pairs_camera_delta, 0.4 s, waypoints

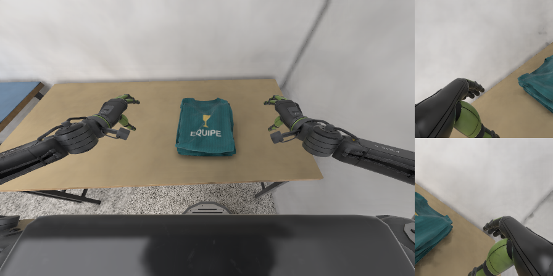R 244 -88 545, -10 4 99, -9 -100 3, 90, tips 15 -5 125, 21 100 126, 3 99 125, -13 99 122, -27 97 106. L -289 -91 547, 8 6 99, -6 100 -6, 91, tips 15 6 124, 21 -100 125, 3 -100 125, -13 -100 122, -28 -100 104. Base. Head 0 57. Camera 627, 0 -54 -84

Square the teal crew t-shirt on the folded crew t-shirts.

R: position x=+0 y=+0 z=+0 rotation rx=+0.0 ry=+0.0 rz=+0.0 grip=-1 thumb thumb_x=+0 thumb_y=+0 thumb_z=+0 index index_x=+0 index_y=-1 index_z=+0 middle middle_x=+0 middle_y=+0 middle_z=+0 ring ring_x=+0 ring_y=+0 ring_z=+0 little little_x=-1 little_y=+3 little_z=-2 | L: position x=-9 y=+11 z=-7 rotation rx=+0.7 ry=+0.0 rz=+0.1 grip=+1 thumb thumb_x=+0 thumb_y=-1 thumb_z=+0 index index_x=+0 index_y=+0 index_z=+0 middle middle_x=+0 middle_y=+0 middle_z=+0 ring ring_x=+0 ring_y=+0 ring_z=+0 little little_x=+0 little_y=+0 little_z=+0 | base forward=+0 left=+0 turn_left=+0.0 | head pan=-0.1 tilt=+0.0
